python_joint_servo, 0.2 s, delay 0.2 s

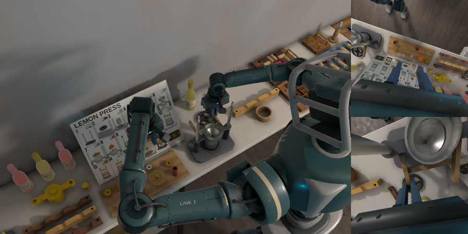R joints 76 8 -97 66 81 -77 65, 514 -14 104, 0 -1 -100, 10 100 -1, 9. L joints 123 73 -113 110 102 -94 41, 400 360 332, 1 0 -100, -8 100 0, 40. Torso joints 484. Base. Camera -160 587 1321, 50 -30 -81, -53 -85 -1
right.servo_j([1.331, 0.147, -1.685, 1.157, 1.406, -1.346, 1.140])
right.gripper.move(0.009)
left.servo_j([2.147, 1.271, -1.981, 1.923, 1.772, -1.644, 0.709])
left.gripper.move(0.040)
torso.move(0.484)
base.move(0.000, 0.000, 0.000)

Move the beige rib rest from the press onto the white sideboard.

right.servo_j([1.326, 0.089, -1.656, 0.953, 1.425, -1.346, 0.989])
right.gripper.move(0.000)
